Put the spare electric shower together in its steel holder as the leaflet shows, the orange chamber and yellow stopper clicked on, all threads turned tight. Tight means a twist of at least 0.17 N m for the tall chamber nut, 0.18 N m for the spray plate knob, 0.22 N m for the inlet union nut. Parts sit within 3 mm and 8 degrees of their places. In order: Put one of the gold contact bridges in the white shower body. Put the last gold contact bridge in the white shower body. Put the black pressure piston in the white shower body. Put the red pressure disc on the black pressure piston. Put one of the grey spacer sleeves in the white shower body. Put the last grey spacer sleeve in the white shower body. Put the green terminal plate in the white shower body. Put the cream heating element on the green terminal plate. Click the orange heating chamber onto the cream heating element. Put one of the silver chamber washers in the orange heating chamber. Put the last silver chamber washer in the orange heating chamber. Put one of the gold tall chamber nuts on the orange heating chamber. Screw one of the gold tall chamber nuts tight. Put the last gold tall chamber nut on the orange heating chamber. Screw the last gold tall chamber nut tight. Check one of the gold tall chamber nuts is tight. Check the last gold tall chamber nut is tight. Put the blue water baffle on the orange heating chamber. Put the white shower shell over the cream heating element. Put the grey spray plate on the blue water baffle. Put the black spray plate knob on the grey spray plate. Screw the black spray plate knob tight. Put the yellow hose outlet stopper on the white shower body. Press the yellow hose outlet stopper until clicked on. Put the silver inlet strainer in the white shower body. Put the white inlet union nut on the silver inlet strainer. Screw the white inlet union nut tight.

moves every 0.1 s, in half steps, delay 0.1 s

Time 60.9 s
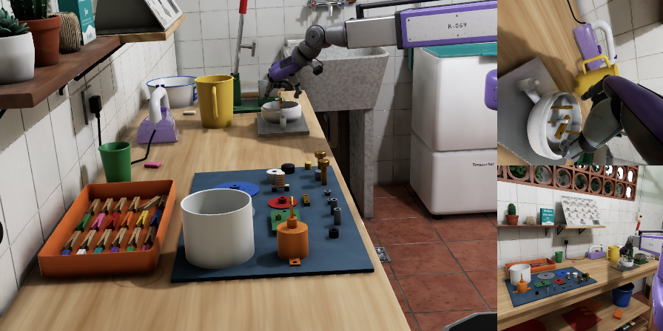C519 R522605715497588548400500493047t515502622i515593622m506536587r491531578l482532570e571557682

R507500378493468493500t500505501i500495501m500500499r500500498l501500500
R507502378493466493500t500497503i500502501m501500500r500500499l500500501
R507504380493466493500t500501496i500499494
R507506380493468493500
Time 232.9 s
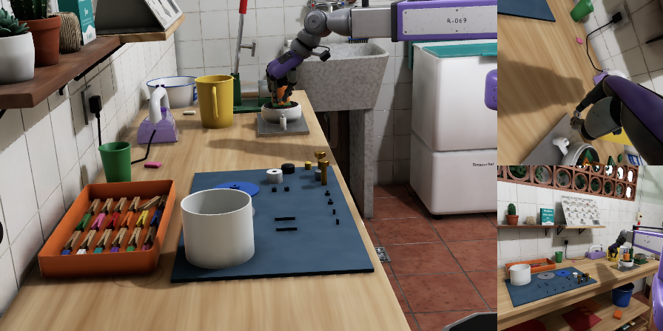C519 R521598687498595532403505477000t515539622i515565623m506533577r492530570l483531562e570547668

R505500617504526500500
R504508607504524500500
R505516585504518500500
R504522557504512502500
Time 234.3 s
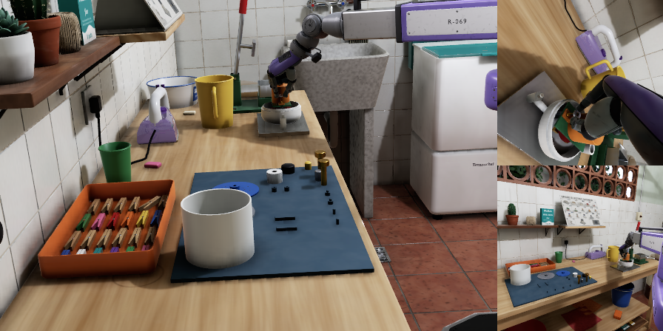C519 R523602712503594534400505496000t515539622i515565623m506533577r492530570l483531562e569551684

R500498498
hold
hold
R502502498500500502500
R502506500500500504500
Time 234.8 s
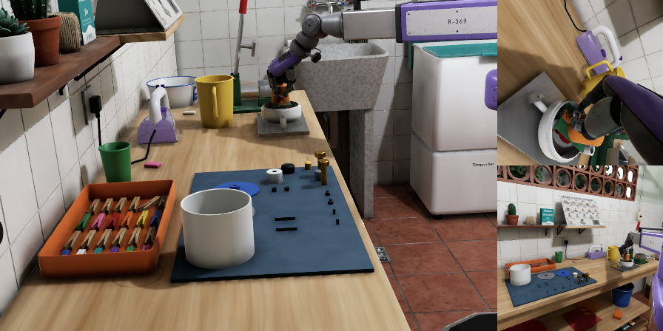C519 R523602712503594534400505496000t515539622i515565623m506533577r492530570l483531562e569551684

R502512500
R502514500
R502516498
R502514498
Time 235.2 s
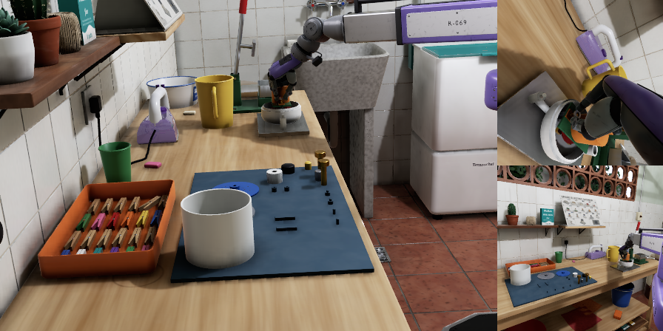C519 R523605712502594534400503496000t515539622i515565623m506533577r492530570l483531562e570554684

hold
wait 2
Rt500503499i500498500r500500499
Rt501500500i500501500r500500499l500500499
Rt500499500r499500500l499500500
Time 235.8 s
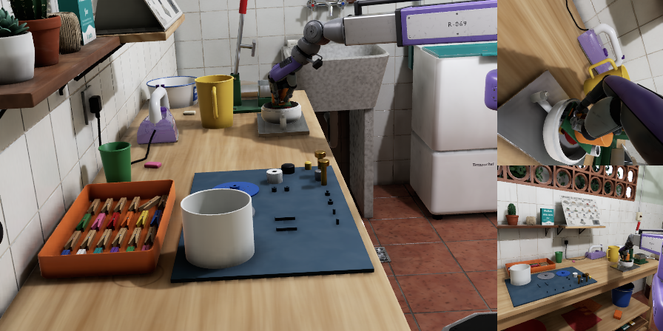C519 R523606712502594534400503496000t515539622i515565623m506533577r492530570l483531562e570555684

Rt500499500i500501500r499500500l500500501
Rt500499500i500501500r500500501l501500501
Rt500499500i500502500r501500500l501500500
Rt500495500i500505500m500500501l501500500
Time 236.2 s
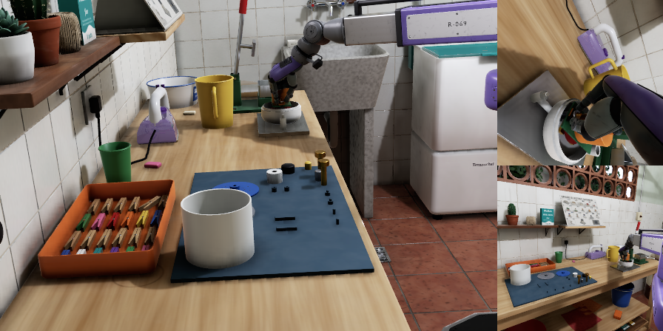C519 R523606712502594534400503496000t515537622i515567623m506533577r491530571l482531562e570555684

Rt500492500i500504500m500501503r500501503l500500503
Rt500492500i500502500m500501505r499500504l500501506
Ri500499500m500501505r499500505
Ri500498500m500501505r500501503l500502505
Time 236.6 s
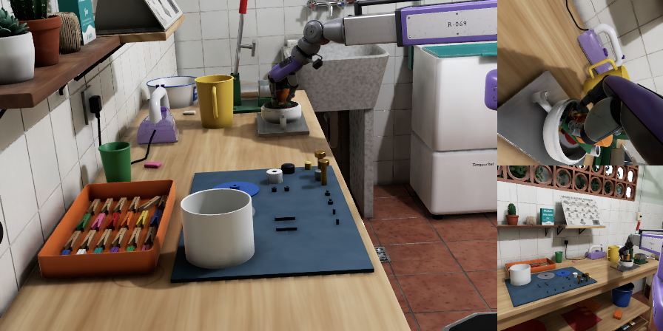C519 R523606712502594534400503496008t515529622i515570623m506534581r491530574l482531566e570555684

Ri500497500m500501503r500501502l500501502
Rm500501503r500501502l500501502
Rm500501502l500500502
Rm500501502
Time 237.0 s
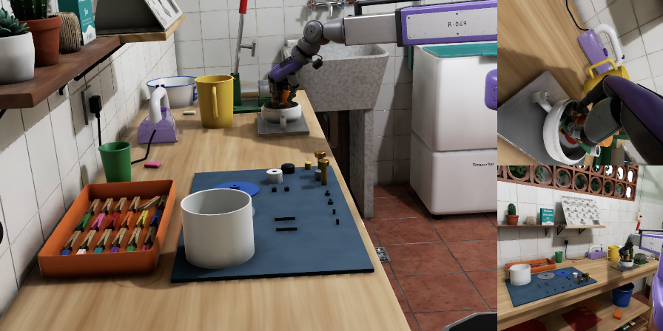C519 R523606712502594534400503496008t515528622i515567623m506535586r491531578l482532569e570555684

R498498500m500501501
R496492500
R494486499
R496486498
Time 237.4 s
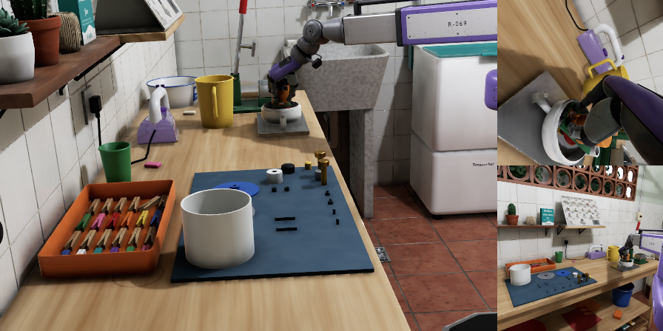C519 R522605712502594534400503496009t515528622i515567623m506536587r491531578l482532570e569554684

R498492498
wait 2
Rt500499500i500502500m500501501
Rt500491501i501511500m499506511
Rt500478502i503524499m498521527
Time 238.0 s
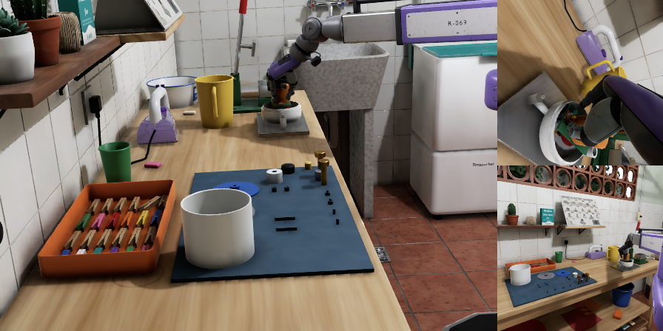C519 R522604712502594534400503496009t515528622i515567623m506536587r491531578l482532570e569553684

Rt500469501i504531497m499550534
Rt500471498i507525496m501559524
Rm502543508
Rm501523500
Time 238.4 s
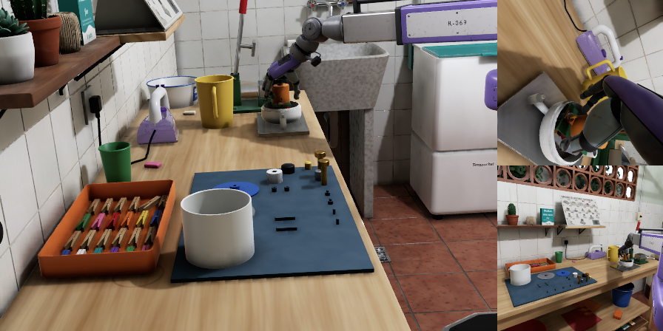C519 R522604712502594534400503496086t515495623i521601620m505591624r491531578l482532570e569553684

hold
hold
R502488486498496500500t500504500i500497501m500496499
R505478468498490498500t500508500i500494502m500491499
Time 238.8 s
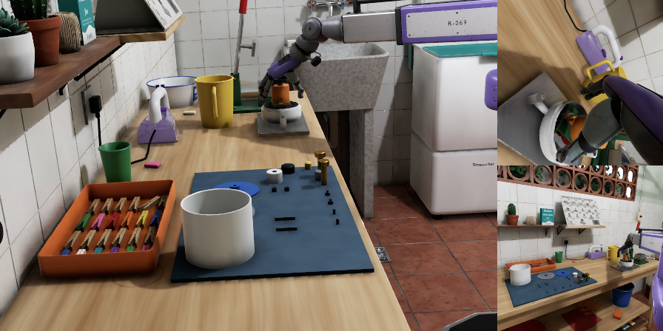C519 R522604711502594534400503496093t515490622i523604619m506604623r491531578l482532570e569553684

R510476441496482498500t500510500i500491502m500489499
R515482417494474497500t500511500i500490502m500490500
R519490399490470495500t500511500i500491502m500490500
R520494392491466493500t500511500i500492501m500489500
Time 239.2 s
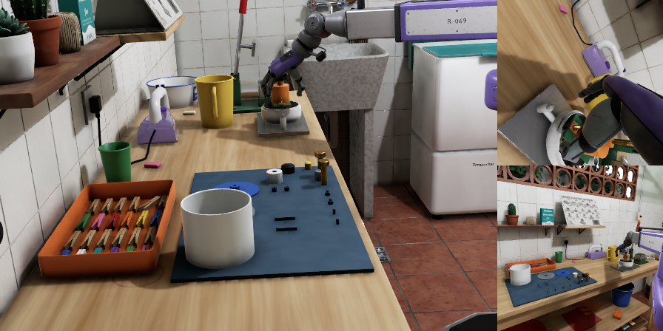C519 R524600699499595531402505482075t515502622i523593622m506592623r491531578l482532570e572549676

R521498386491466493500t500510500i500492501m500489500
R521500386490466495500t500507500i500491500m500489500
R519502385489466495500t500505500i500490500m500490500
R518502387489464495500t500505500i500489500m500495500
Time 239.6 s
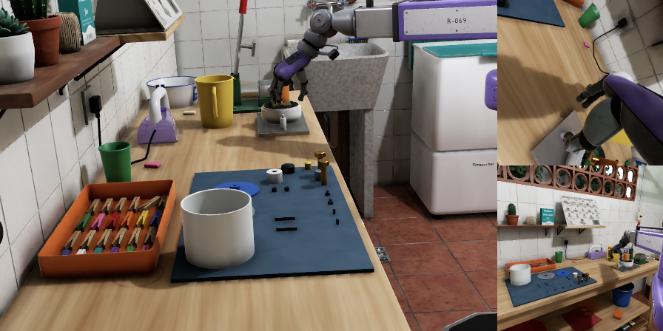C519 R527600677496597525408507460051t515514622i523582623m506578623r491531578l482532570e575548664

R518502387489464493500t500506500i500495500m500497500
R520502388489466493500t500504500m501500500
R520502388489466493500t500500499i500498500m500496500r500499498l501500499
R518502387490466495500t500497500i500499500m500499500r500500499l500501501
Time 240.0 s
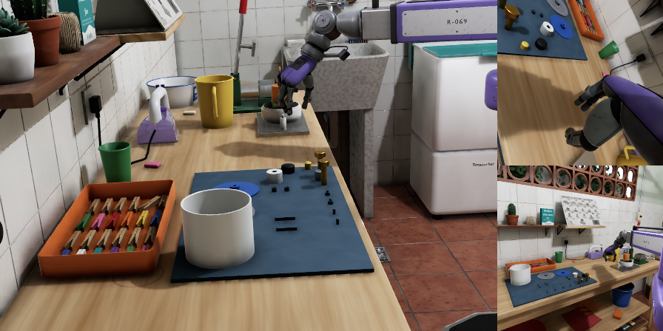C519 R530601654495598518421507440040t515520622i523575623m506574623r491531578l482532570e575548653

R518502387490466495500t499500500i500498500
R519504385489464493500t500504500
R519504385489464493500i500498500m500498500r500500499l501500499
R518504387489464493500t500501500i501500500m500500501r500500499l501500500
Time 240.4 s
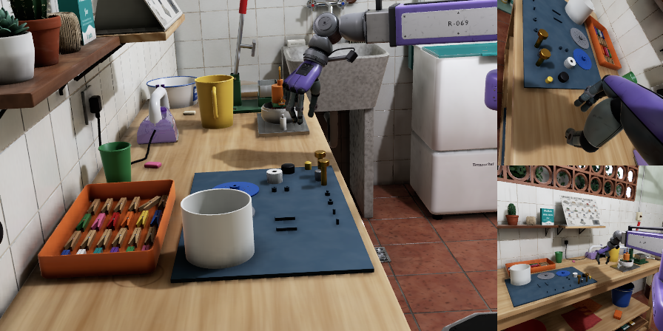C519 R534602632496599511437506422037t515520622i523573623m506572623r491531578l482533571e574549640

R518504387489466495500t500501500m500501500
R518506389489466495500t500501500m500501500l500500501
R517510395490468495500
R516514407491472493500
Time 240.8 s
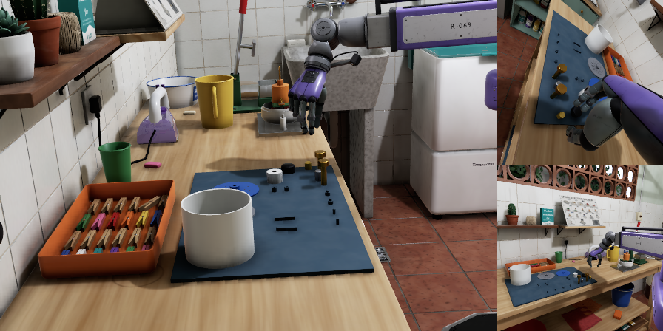C519 R536603612497600505455503411036t515521622i524573623m506573623r491532578l482532570e572550631

R511518433492480495500i499500500
R507518458494486497500
R502512480
hold
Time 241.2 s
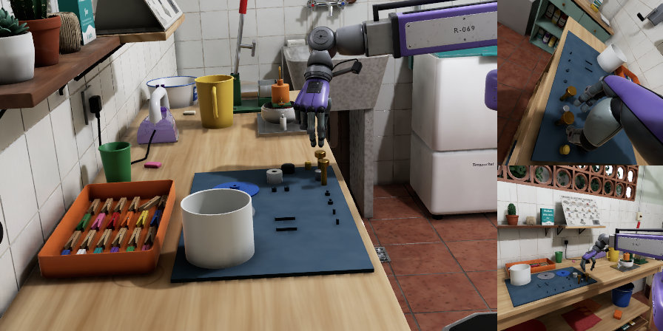C519 R539606597500600500469500405035t515522622i523573623m506572623r491532578l482532570e569554622

hold
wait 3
R502500502
hold
hold
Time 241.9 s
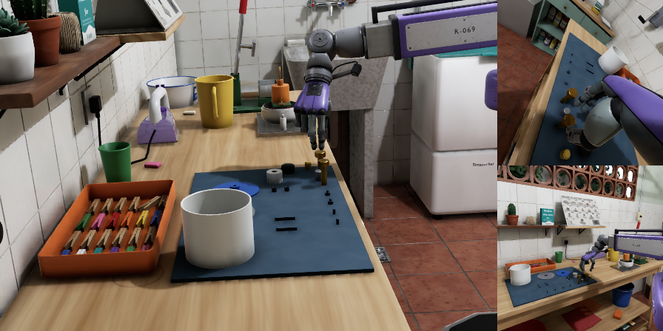C519 R539607597500600500470500405035t515522622i523573623m506572623r491532578l482532570e569554622

hold
R502506500
R500512502
R500516502
R500514502
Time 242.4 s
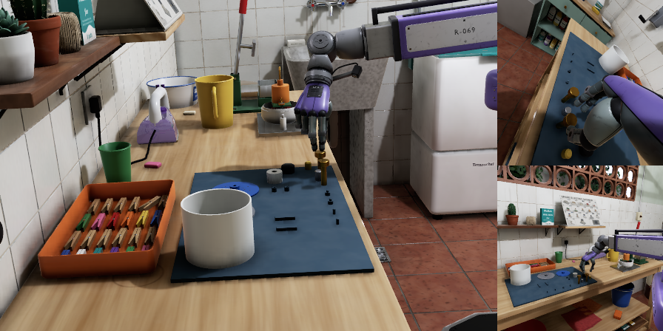C519 R539608597500600500470500405035t515522622i523573623m506572623r491532578l482532570e568556622

R500516500
R500516500
R500516500
R502514500
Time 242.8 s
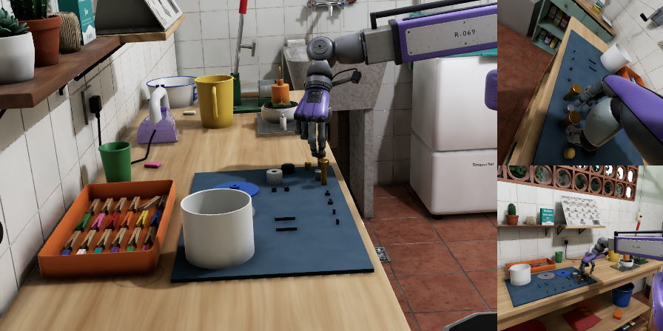C519 R539612597500600500470500405035t515522622i523573623m506572623r491532578l482532570e568558622

hold
hold
hold
Rt500503500i500497500m500496500
Rt500505500i500496500m500495500
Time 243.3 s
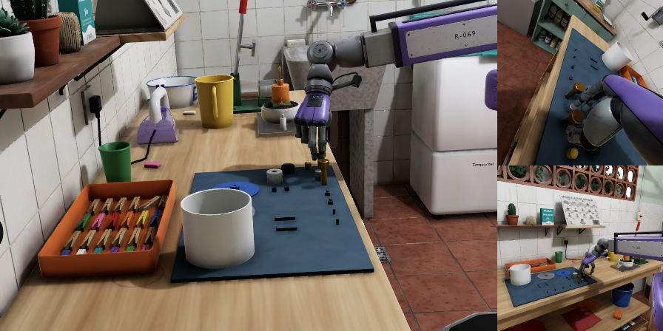C519 R539613597500600500470500405035t515522622i523573623m506572623r491532578l482532570e568559622

Ri500495500m500495500
Rt500504500i500495500m500495500
Rt500504500i500495500m500495500
Ri500495500m500495500
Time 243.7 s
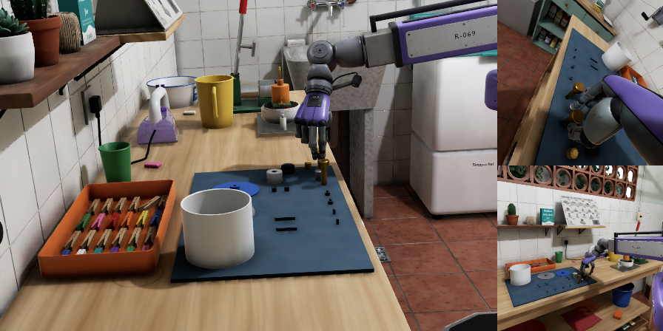C519 R539613597500600500470500405023t515527622i523567623m506566623r491532578l482532570e568559622

Rt500504500i500495500m500495500
Rt500499500i500495499m500500499
Rt500501500i500499500m500499500
Rt500508498i500498500m500496499l501500499
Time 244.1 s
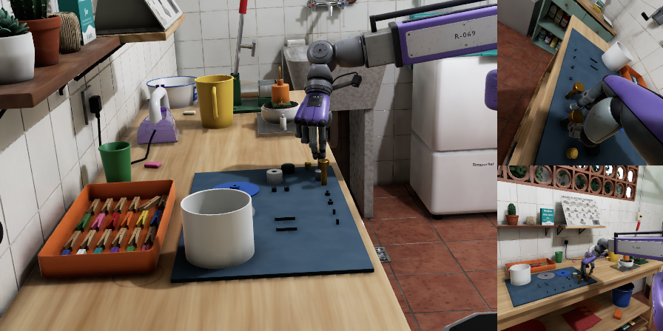C519 R539613597500600500470500405020t515527622i524562623m506563623r491532578l482532570e568559622

Rt501514496i499496499m500493498r500499496l502499496
Rt501512496
Rt501512497i499494499m500492497r500499496l502499496
Rr500499496l502499496
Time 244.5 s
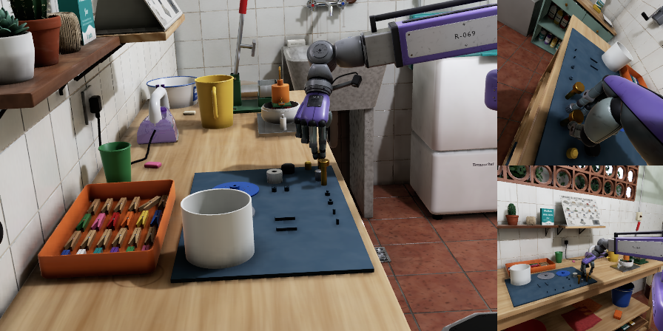C519 R539613597500600500470500405017t515530622i523562623m506563623r492531575l483531566e568559622

Rr500499496l501499496
Rt501512496r500499496l501499496
Rt501513496r500499496l501500497
R500496502t501514495m499492497r500499496l501500497
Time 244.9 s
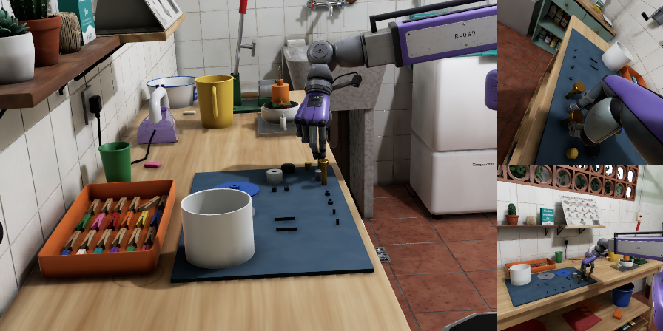C519 R539613597500600500470500405017t515530622i524561623m507562623r492529570l484530561e568559622

R500482502i499494499r500499496
R497464506t502514495r500499496l500501498
R483450530500504502500r500500496
R467448559502508502500t502515495m500491496l500501499
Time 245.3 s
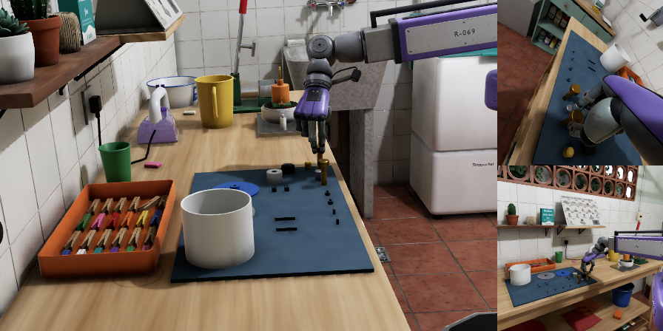C519 R538607599499600500469500405017t515530622i524561623m506562623r492528566l484531557e568555624

R453454583502512504500t501516494i499493498r500500497
R446462593501512506500r500500497
R441466598501514506500
R441468600501514506500
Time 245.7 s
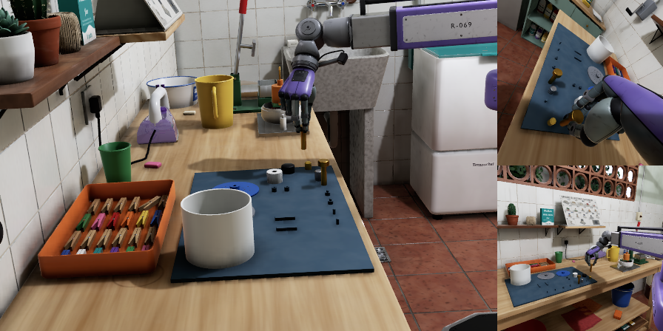C519 R527599617496600501461499408017t515530622i524562623m507562623r492528565l483531556e561548638

R441470600501514506500
R441474600503512506500
R441474600503514506500
R442472604503514506500
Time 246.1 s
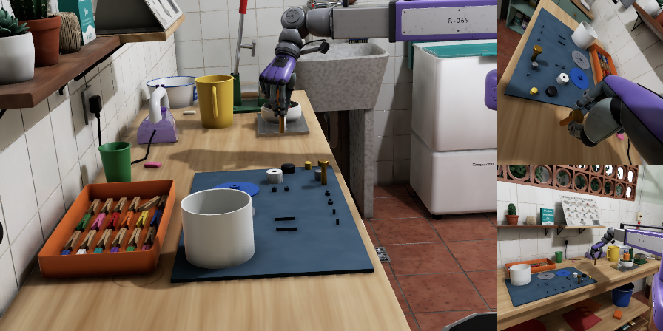C519 R516594637493600502453498412017t515530622i524562623m507562623r492528564l483531556e553544654

R447472603501514508500
R451470603501514508500
R456468606501516506500
R460466608501518506500
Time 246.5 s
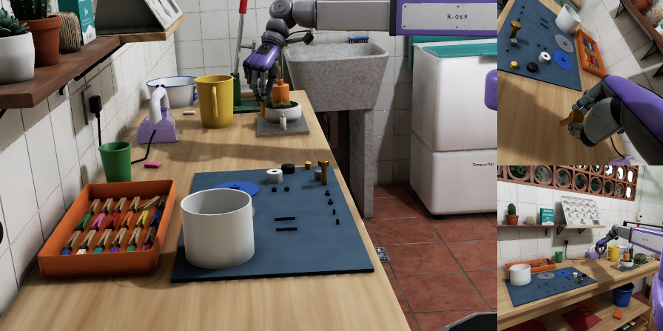C519 R506588659489599503444496417017t515530622i524562623m507562623r492528564l483531556e546540671

R468466609501518506500
R476464610501518506500
R488462613502518504500
R500460611502520504500
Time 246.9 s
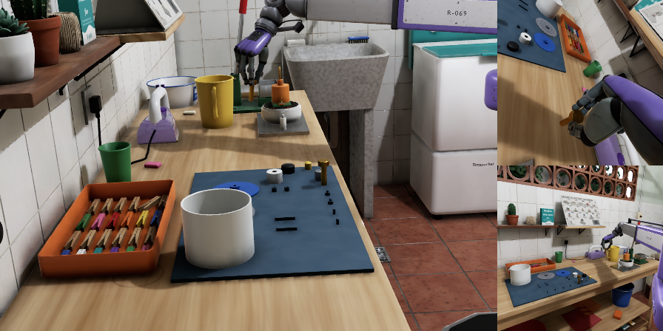C519 R501582678486599505436495423017t515530622i524562623m507562623r492528564l483531556e544536684

R512460610500520504500
R525458607500522504500
R539458605498522502500
R549460602498522502500
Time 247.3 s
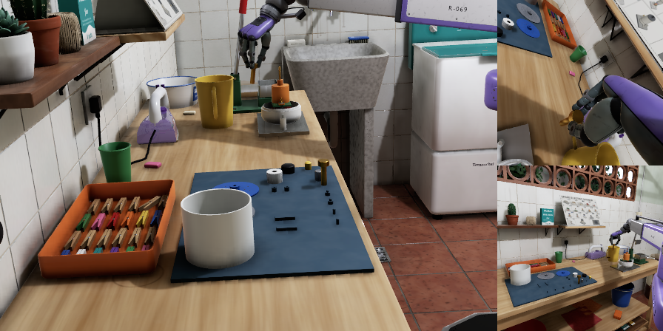C519 R505574703485599506425492435017t515530622i524562623m507562623r492528564l483531556e551528705

R555470601498520500500
R557484601496520498500
R556512597495520491500
R551542586494520485500
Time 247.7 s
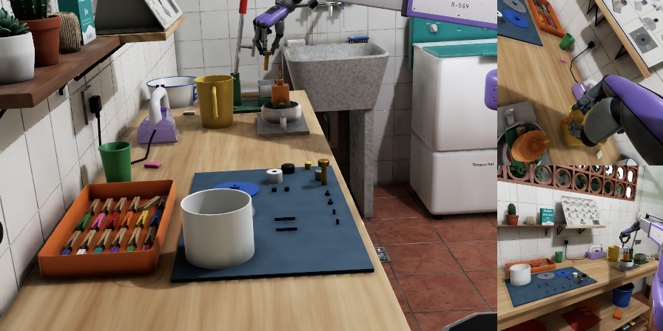C519 R515570720486599505417491445017t515530622i524562623m507562623r492528564l483531556e559525717

R536570560494514483500
R522584539494508483500t502515495m499490496
R508572517496504485500
R503550506497502490500
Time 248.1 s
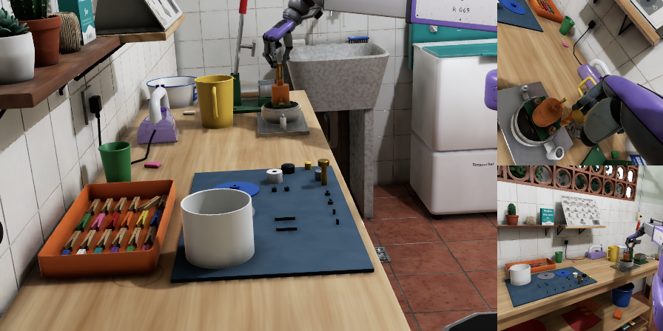C519 R522586732498600500412499452017t516530622i524562623m506562623r492528564l483531556e562537730

R500524498
R500508496500500498500
hold
hold
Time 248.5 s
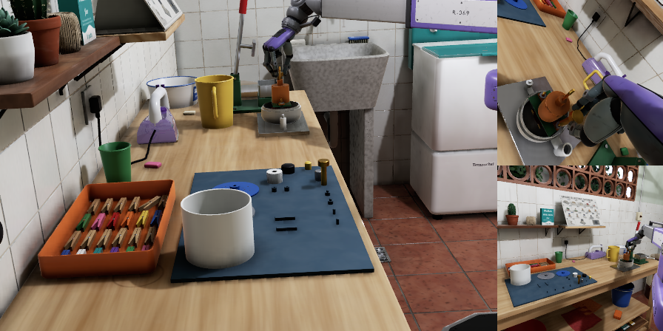C519 R522589732501600500412501453017t516530622i524562623m506561623r492528564l483531556e561540730

hold
hold
hold
R500496496
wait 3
R500502498502500500500
R500506498504500502500t500516495
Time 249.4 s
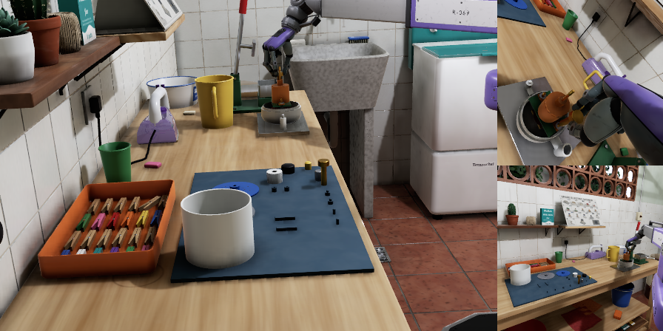C519 R522589732501600500412501453017t516530622i524562623m506561623r492528564l483531556e561540730

R500510498
R500512498
R500512498
R500512498
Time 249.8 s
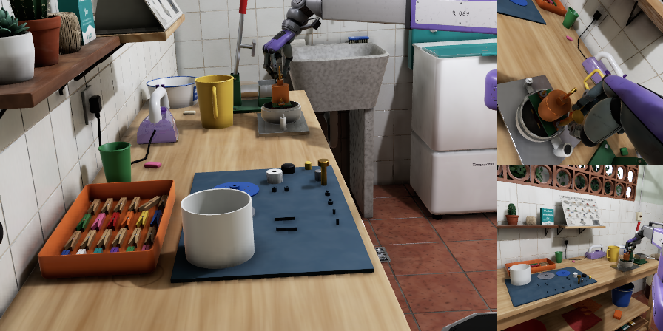C519 R521591732500600501412500453017t515530622i524561622m506562623r492528564l483531556e561541729

hold
hold
hold
R500500500500522500500t501518494m500490495
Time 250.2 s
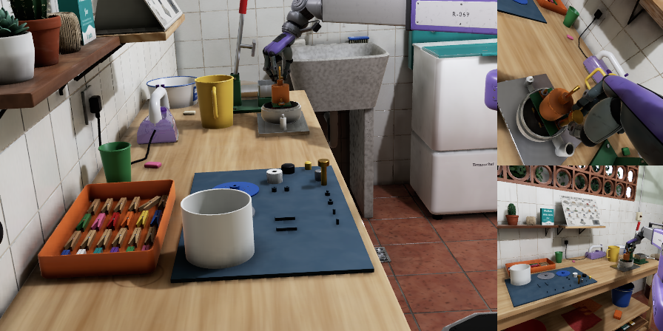C519 R521593732500600501412500453017t516530622i524561622m506561623r492528564l483531556e561543729

R500500500500546500500t501519493m500489495
R500500498500578500500i499492498
R500500498502600498500
R500500498502612500500
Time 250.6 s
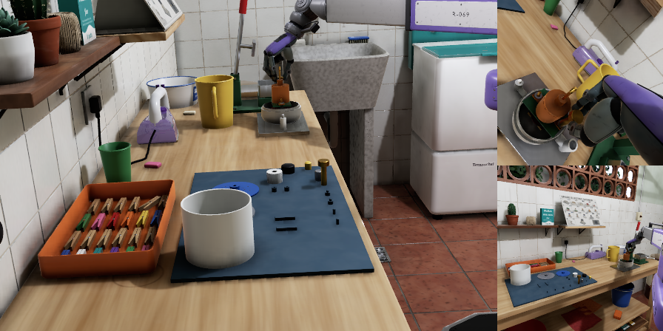C519 R521593732501600501401501488016t515530622i524561622m507561623r492528564l483531556e566543718

R502500500502614500500
R502500498502616500500
R500500498502612500500t501514496i498495499m499491497
R500500498502594500500t500505499i499498500m500497499r500500499
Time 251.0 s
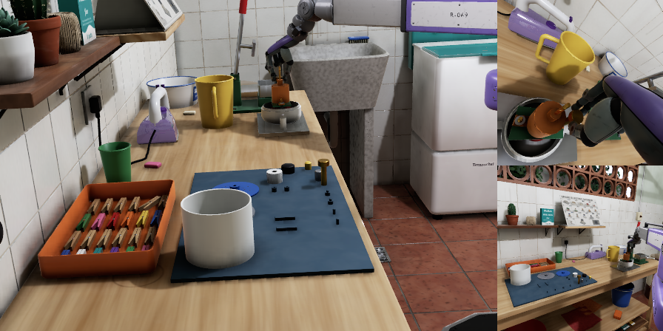C519 R522593732502600500421502561016t515530622i525561623m507561623r492528564l483531556e563543700

R502500500502566500500t500499500i500500499m500500499r500500501
R502500500502518498500i501501500m500501500r499500500
R500500498502470498500t501499500r500500499
R500500498498426496500i500501500m500501500r500500499
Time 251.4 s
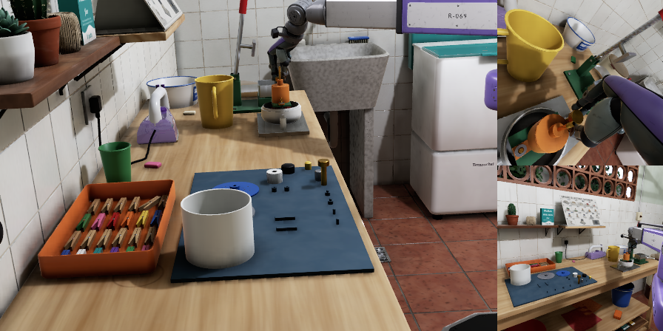C519 R522593732501600500444501583020t514528622i525562623m507563623r492528565l483531557e560543697

R500498498494398495500t500499500i500502500m500501500
R502496500494384495500i500501499
R500494500494382495500m500500499
R500494498496380498500t500501500
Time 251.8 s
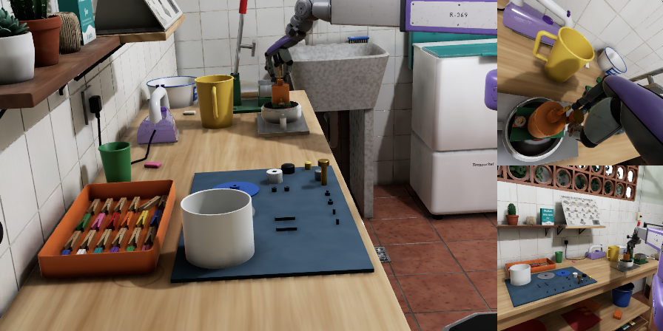C519 R522593732505600500405505530022t515527622i525564623m507564623r492528565l483531557e565542712

R500494498496384498500
R500496498498402500500
R500496498498428500500
R502496498498458500500
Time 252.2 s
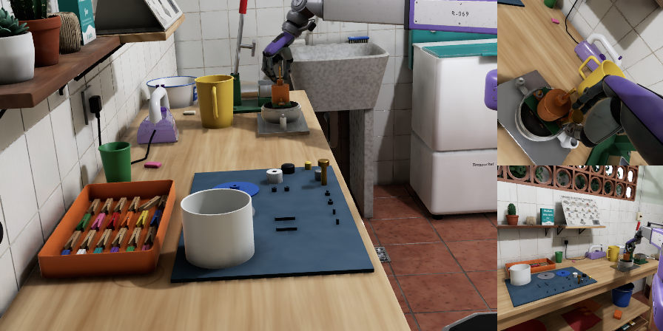C519 R521593732506600504408507461021t515528622i525564622m507564622r492528565l483531557e559541727

R502496498
hold
Ri500499501
hold
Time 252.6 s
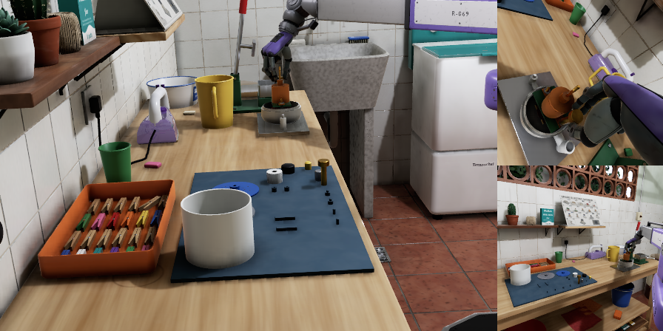C519 R522593732506600504414507450021t515528622i525564622m507564622r492528565l483531557e558541729

Rt500504500i499502501m500498501r499503513l499501514
R500498498t500506500i499498500m500497501
Rt500506500i499495499m500498500
Rt500500499i499493499m500501500
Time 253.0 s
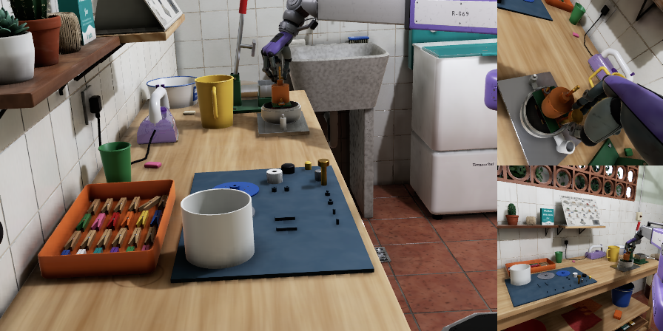C519 R522593732506600503414507450019t515530623i524564623m507564623r492531577l482531569e558541729

Rt500507498i499497500m499496499
Rt501514496i498495499m499493498r500499496l501500498
Rt502516495i499494499m499492497l502499496
Ri499493498m500493497r500499496
R500498498500512500500r500499496l502499496
